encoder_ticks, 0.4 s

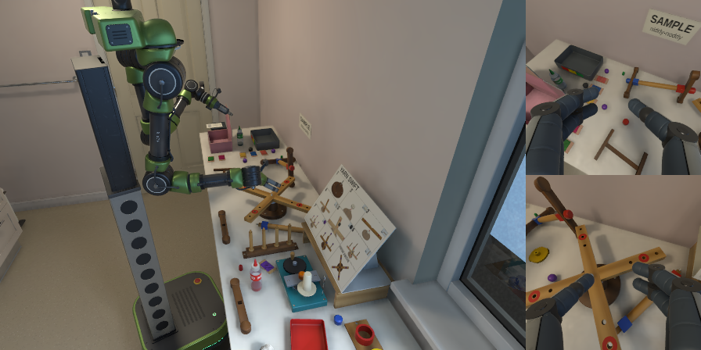R joints 24 -19 112 60 -86 34, 469 -222 211, 75 16 -64, 21 -98 0, 49, tips 0 -34 146, 12 32 146, -12 32 146. L joints 34 -4 126 59 -96 61, 523 338 364, 76 4 -64, 5 -100 0, 38, tips 0 28 145, 12 -27 147, -12 -27 146. Torso joints 837. Base. Camera -167 -1279 996, 42 75 -51, 87 -50 -2
2323,1833,3327,2733,1065,2440,49,0,-34,146,12,32,146,-12,32,146,2433,2001,3477,2719,952,2740,38,0,28,145,12,-27,147,-12,-27,146,837,0,0,2048

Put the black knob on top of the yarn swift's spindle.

2322,1832,3327,2732,1066,2441,49,0,-34,146,12,32,146,-12,32,146,2434,2001,3476,2719,952,2740,38,0,28,145,12,-26,147,-12,-28,146,837,1,31,1966
